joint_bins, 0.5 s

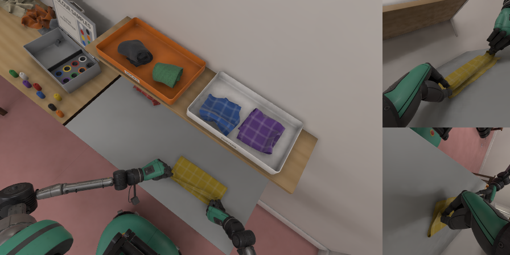R joints 66 64 -81 110 92 -38 -117, 498 -144 35, 73 23 -64, -56 73 -38, 0, tips 15 40 125, 17 51 125, 6 45 63, -10 43 56, -22 42 51. L joints 6 51 -33 119 7 -14 49, 470 97 30, 38 -47 -79, -78 29 -55, 0, tips 15 -39 125, 17 -52 126, 6 -45 63, -10 -43 56, -22 -42 51. Torso joints 221. Base. Camera 322 3 978, 38 15 -91, 58 -81 11

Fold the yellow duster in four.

127 129 128 130 127 129 128 0 128 128 128 128 128 128 128 128 128 128 128 128 128 128 128 124 127 130 129 126 129 128 1 128 128 128 128 128 128 128 128 128 128 128 128 128 128 128 128 128 128 128
